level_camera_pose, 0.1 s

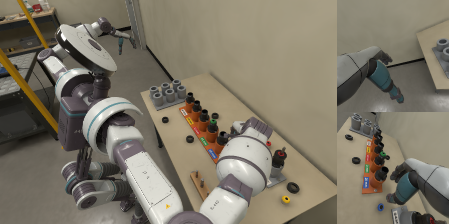R 262 742 548, 0 100 1, 15 -1 99, 52, tips 21 22 153, 34 94 154, 9 94 154. L -395 586 1423, 0 100 0, -75 0 -66, 119, tips 22 14 152, 30 -130 154, 6 -130 154. Camera 916, -7 68 73, 99 10 0
R566686387500600501515499599052t500500500i500500500m500500500 L401646606500600500425500434119t500500500i500500500m500500500

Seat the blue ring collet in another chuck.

R570695379500600500515500599052
